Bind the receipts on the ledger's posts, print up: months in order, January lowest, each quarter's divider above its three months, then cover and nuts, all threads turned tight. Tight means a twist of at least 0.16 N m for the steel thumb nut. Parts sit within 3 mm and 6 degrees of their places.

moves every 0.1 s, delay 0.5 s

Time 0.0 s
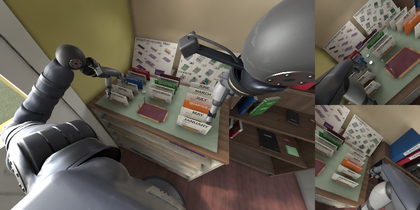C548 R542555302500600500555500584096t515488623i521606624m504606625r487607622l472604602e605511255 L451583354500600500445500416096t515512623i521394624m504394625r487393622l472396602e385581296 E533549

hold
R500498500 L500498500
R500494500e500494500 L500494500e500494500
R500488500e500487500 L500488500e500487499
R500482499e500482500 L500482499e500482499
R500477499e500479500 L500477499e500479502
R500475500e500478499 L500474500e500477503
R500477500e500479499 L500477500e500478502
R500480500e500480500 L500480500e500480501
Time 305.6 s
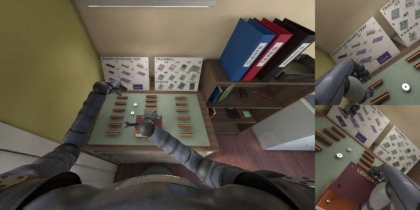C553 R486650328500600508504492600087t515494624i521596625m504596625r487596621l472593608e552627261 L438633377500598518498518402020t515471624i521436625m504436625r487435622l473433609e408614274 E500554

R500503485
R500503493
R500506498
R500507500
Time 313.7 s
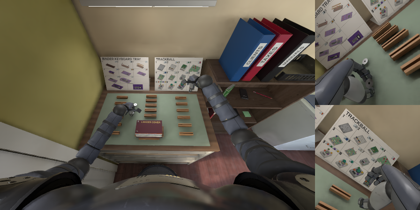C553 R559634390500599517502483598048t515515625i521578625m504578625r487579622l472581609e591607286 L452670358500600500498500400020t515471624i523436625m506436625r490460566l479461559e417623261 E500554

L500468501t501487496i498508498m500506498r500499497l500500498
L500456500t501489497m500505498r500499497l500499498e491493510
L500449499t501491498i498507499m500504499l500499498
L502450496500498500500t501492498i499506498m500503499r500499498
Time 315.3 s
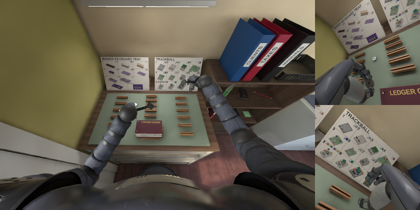C553 R559634390500599517502483599048t515515625i521578625m504578625r487579622l472581609e591607285 L466640334501600500537500407019t515470624i524436626m507436625r490457557l478459552e428627256 E500554

hold
hold
L504508498e497500497
L506515497e498501494
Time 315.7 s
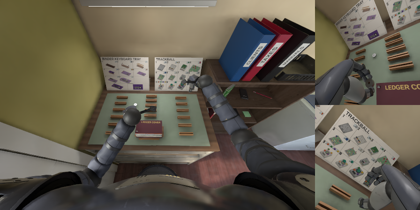C553 R559634390500599517502483599048t515515625i521578625m504578625r487579622l472581609e591607285 L467641331500600500541500409019t515470624i524436625m507437625r490458557l478459552e431628253 E500554

L504514497t501493498i499505499
L502510499
L501507500m500502500
L500505500
L500504500t501494499
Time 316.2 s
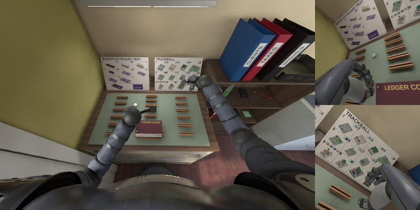C553 R559634390500599517502483599048t515515625i521578625m504578625r487579622l472581609e591607285 L468643331500600500541500409018t515470624i524436625m507437625r490457556l478459551e431628252 E500554

L499503500i499504499
L499503499t501495499m500501499
L500503499500502500500t501495499r500501501l500500501
L500502500500508500500t501496499i499503499
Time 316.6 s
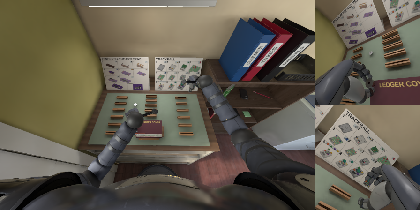C553 R559634390500599517502483599048t515515625i521578625m504578625r487579622l472581609e591607285 L469648331500600500541500409019t515470624i524436625m507437625r490457556l478459551e430629250 E500554

L500502500500517500500r500501502l501501502
L500501500500533500500t500495498
L500501500500547499500t500493498i500504499l501500500e441480506
L500501500500554499500t500491498i499506499m500502500r500499499
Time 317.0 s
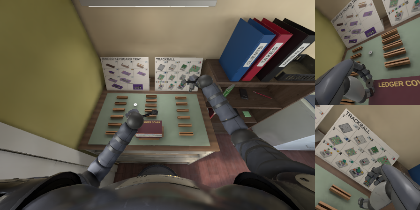C553 R559634390500599517502483599048t515515625i521578625m504578625r487579622l472581609e591607285 L469649331500600500541500409019t515470624i524436625m507437625r490457556l478459551e430629250 E500554

L500501500499555500500t501487497i499507498m500504499r500499498l500499499
L500501499499555500500i499508498m500505499l500499499
L500501500500551499500t501489497i499507498m500504499
L500500500500532498500t500491497i499506498m500503499r500500499l500500499
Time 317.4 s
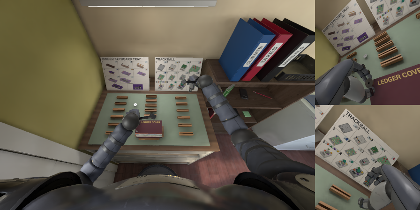C553 R559634390500599517502483598048t515515625i521578625m504578625r487579622l472581609e591607286 L469650331499600500514500401019t516470624i523436625m506437624r490458558l478459553e421627250 E500554

Lt500492498i499505499m500502500
Lt499494498i499504499m500501500
hold
Lt500496499i499503499
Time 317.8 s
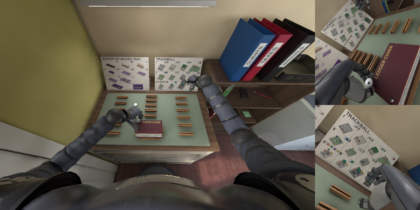C553 R559634390500599517502483598048t515515625i521578625m504578625r487579622l472581609e591607285 L469650331499600500437499422018t516469624i524436625m506437625r490457557l478458552e396612259 E500554

L500501500t500499500i500501500m500501500
L500501499t500501500i500499500m500499500
L500501499t500502500i500498500m500498500
Lt500503500i500497500m500496500
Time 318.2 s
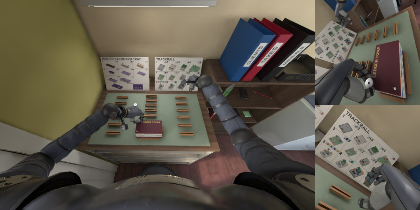C553 R559634390500599517502483599048t515515625i521578625m504578625r487579622l472581609e591607285 L469649331500600500418500442018t516470624i524436625m506437625r490457556l478459551e391607263 E500554

Lt501504500i500496500m500496500
Lt500512500i500489500m500487500r500500503l501501504
Li500489500r500501504l500501503
Lm500492500r500502507l501502506
Li500497500l500500503
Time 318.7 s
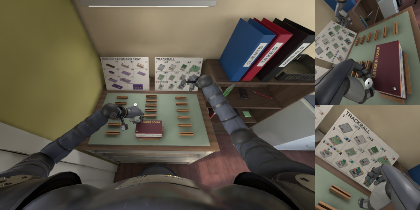C553 R559634390500599517502483599048t515515625i521578625m504578625r487579622l472581609e591607285 L469650331500600500418500442022t515471624i524434626m506435625r490457556l478459551e391607263 E500554

Lt500502500r500500503l500500503
Lr500500502l500500502
Lr500500502
hold
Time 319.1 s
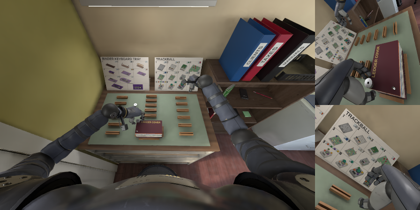C553 R559634390500599517502483599048t515515625i521578625m504578625r487579622l472581609e591607285 L469650330500600500418500442042t515481624i524424626m506424625r490458559l478459554e391607263 E500554

L500499500l501500501
L500492500r500501501
L499485502500499500500
L496483511500494500500
L494484522500488500500
L492491528500485500500
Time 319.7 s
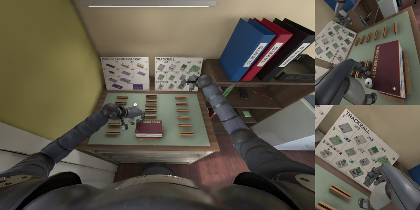C553 R559634390500599517502483599048t515515625i521578625m504578625r487579622l472581609e591607285 L469650331500600500418500442048t515485624i524422626m506422625r490459565l478460558e391607263 E500554

L492498530500483500500
L491501531500482500500
L491502530500482501500
L491502530500482501500
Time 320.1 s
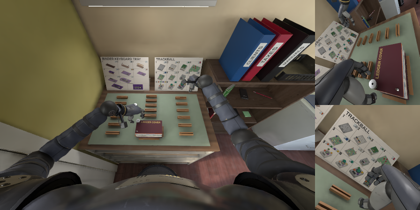C553 R559634390500599517502483599048t515515625i521578625m504578625r487579622l472581609e591607285 L469645333500600500421500439048t515485624i524422626m506422625r490460566l479460559e391606265 E500554

L492502530501482500500
L491502530501482500500
L491502530500483500500
L491504530500483500500
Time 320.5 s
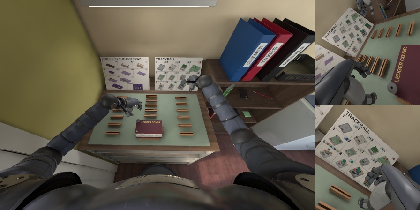C553 R559634390500599517502483599048t515515625i521578625m504578625r487579622l472581609e591607285 L465643346501600500438500421048t515485624i524422626m506422625r490460566l479460559e396608269 E500554

L492508530501482501500
L492517529501483501500
L493526526500485500500
L495534518500490500500
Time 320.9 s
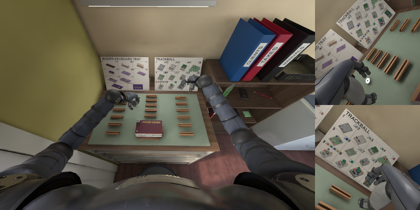C553 R559634390500599517502483599048t515515625i521578625m504578625r487579622l472581609e591607285 L461644359500600500462500407048t515485624i524422626m506422625r490460566l479460559e403611274 E500554

L497537509501495501500
L498531503501498501500
L499521500
L500511499
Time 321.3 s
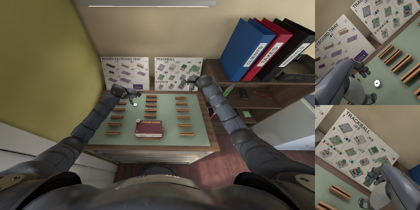C553 R559634390500599517502483599048t515515625i521578625m504578625r487579622l472581609e591607285 L457648372500600500488500401048t515485624i524422626m506422625r490460566l479460559e412612281 E500554

hold
hold
hold
L500507501t500492500i500509500m500508500
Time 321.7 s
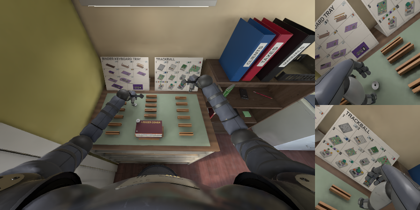C553 R559634390500599517502483599048t515515625i521578625m504578625r487579622l472581609e591607285 L456662378500600500498500400048t515485624i524422626m506422625r490460566l479460559e418614281 E500554

L501514501t500488500i500513500m500512500
L501514501t500489500i500513500m500512500
L500510500t500491501i500506500m500505500
L500505500t500498501i500503500m500504500
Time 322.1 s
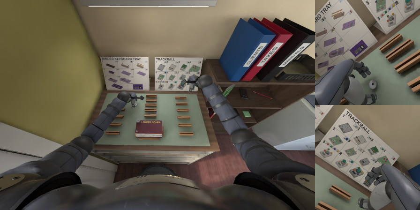C553 R559634390500599517502483599048t515515625i521578625m504578625r487579622l472581609e591607285 L456665378500600500498500400048t515485624i524422626m506422625r490460566l479460559e419615281 E500554

Lt500497500
Lt501493498i499505499m500505499r500500499
Lt501488496i499509497m500507497r500500497l500500497
Lt501489497i499507498m500505498
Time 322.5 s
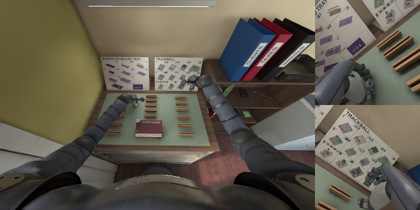C553 R559634390500599517502483599048t515515625i521578625m504578625r487579622l472581609e591607285 L456670378500600500498500400025t515474624i524434626m506434625r490460566l479460559e421615281 E500554

Lt501490498i500505499r500500497
Lt501491498i499503499m500503499r500500497l501499498
L500500500t501492498i499503499r500500497l501499498
L500493500t501494499i499502500m500502500r500500497l500499498
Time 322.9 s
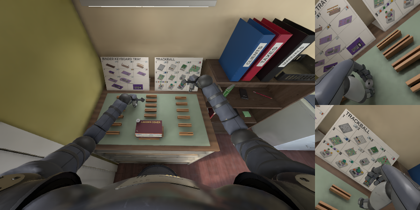C553 R559634390500599517502483598048t515515625i521578625m504578625r487579622l472581609e591607286 L456670378500600500498500400020t515472625i524437625m506437625r490460566l479460559e421615282 E500554

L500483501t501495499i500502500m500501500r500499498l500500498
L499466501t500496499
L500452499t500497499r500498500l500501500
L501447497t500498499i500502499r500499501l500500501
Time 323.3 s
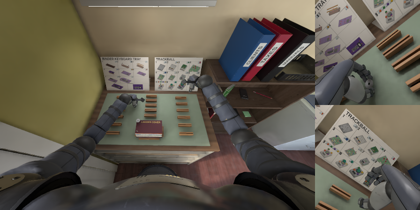C553 R559634390500599517502483598048t515515625i521578625m504578625r487579622l472581609e591607286 L456670378500600500498500400019t515472624i524439625m506437625r490460562l479460556e421615281 E500554

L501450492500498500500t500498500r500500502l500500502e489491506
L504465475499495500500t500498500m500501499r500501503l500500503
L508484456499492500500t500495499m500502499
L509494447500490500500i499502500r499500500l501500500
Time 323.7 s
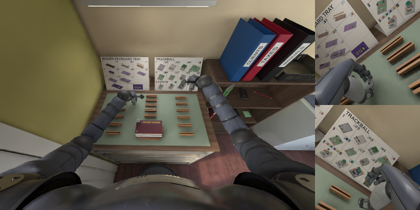C553 R559634390500599517502483599048t515515625i521578625m504578625r487579622l472581609e591607285 L456660378500600500498500400019t515472624i524438626m506436626r490459559l479459553e419614281 E500554

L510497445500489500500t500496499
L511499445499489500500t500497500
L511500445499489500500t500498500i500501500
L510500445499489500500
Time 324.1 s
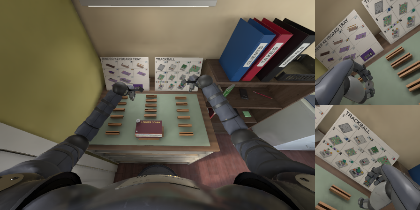C554 R559634390500599517502483599048t515515625i521578625m504578625r487579622l472581609e591607285 L457642370500600500503500400019t515472624i524439625m506436625r490459562l478460556e414612282 E500554

L510499445499489500500t500498500m500501500r500500501l500501501e505511471
L510499446499489500500e506509473
L510500450499490500500t500499500r500500502l500501502
L507504464499493500500t500499499
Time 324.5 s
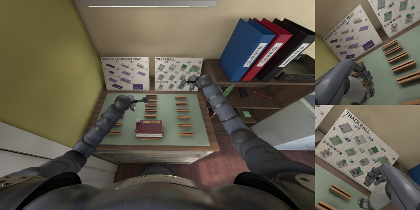C553 R559634390500599517502483599048t515515625i521578625m504578625r487579622l472581609e591607285 L461640347500600501519501402019t515472624i523440625m506436625r490459562l479460556e414619268 E500554

L504507480499496500500
L502506491i500500499r500500501
hold
Ll501500501
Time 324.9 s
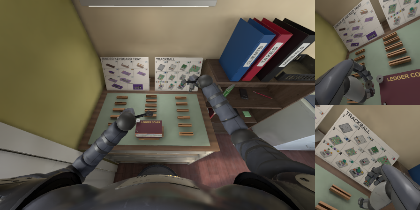C553 R559634390500599517502483599048t515515625i521578625m504578625r487579622l472581609e591607285 L465639323500600501535500407019t515472625i524439626m506436626r490459562l478461556e416624255 E500554

Lt500496499i500501500m500502499l501500500
L501501500t500494499i500502500m500503499r500500498l500499499
L505507501r500500497l500500498
L508514501l500500498
